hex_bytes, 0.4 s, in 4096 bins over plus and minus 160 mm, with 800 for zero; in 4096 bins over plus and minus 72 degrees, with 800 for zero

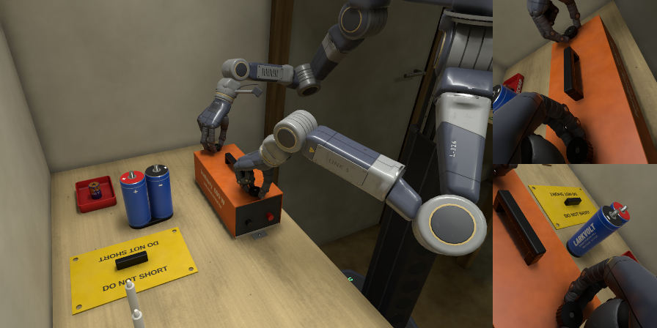R -80 485 916, 0 100 1, -59 1 -81, 25, tips 14 27 124, 24 67 125, 6 67 125, -10 42 57, -22 41 51. L 35 486 686, 0 100 -1, 69 0 -72, 24, tips 15 -28 124, 24 -66 125, 6 -66 125, -10 -42 56, -22 -41 51. Base. Camera 611, 1 51 86, 100 -3 0

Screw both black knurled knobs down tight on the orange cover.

7F68097FD800803D64E698078517E08027D57F28007D67F28008008008008008008058037FB7FB7F7D6AEB48207347927F68647D57FE8627D07F47F68077FA7F37F3800800800
